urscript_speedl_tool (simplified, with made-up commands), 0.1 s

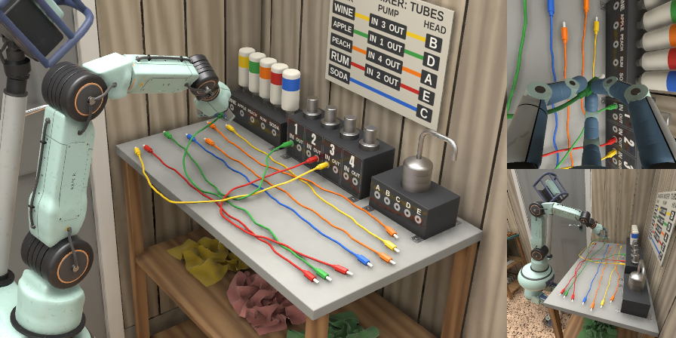R -76 818 1823, 17 69 71, 93 -35 11, 9, tips 0 -15 146, 7 4 144, -13 8 146. Base. Camera 975, 1 48 88, 100 -1 0

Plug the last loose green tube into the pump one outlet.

speedl(in_tool([-0.153, 0.149, 0.061, -0.48, -0.23, 0.54]), a=5)
rq_move(255)
set_thumb([0.000, 0.000, 0.000])
set_index([-0.015, -0.004, -0.004])
set_middle([0.000, 0.000, 0.000])
set_base([0.000, 0.000, 0.00])
